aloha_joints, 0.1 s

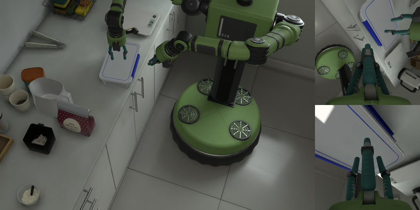R joints 43 112 -52 116 -78 78 -164, 293 -492 84, 0 0 -100, -14 -99 0, 54. L joints 111 -16 -98 80 -70 45 -86, 347 -308 164, 0 -58 -81, 0 -81 58, 2. Torso joints 629. Camera 1379 86 1500, -52 -18 -83, -34 94 1
[1.938, -0.279, -1.709, 1.401, -1.224, 0.782, -1.493, 0.02, 0.758, 1.958, -0.907, 2.018, -1.363, 1.357, -2.868, 0.53, 0.629]

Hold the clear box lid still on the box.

[1.891, -0.331, -1.790, 1.433, -1.388, 0.513, -1.341, 0.00, 0.747, 1.944, -0.925, 2.009, -1.378, 1.339, -2.868, 0.53, 0.629]
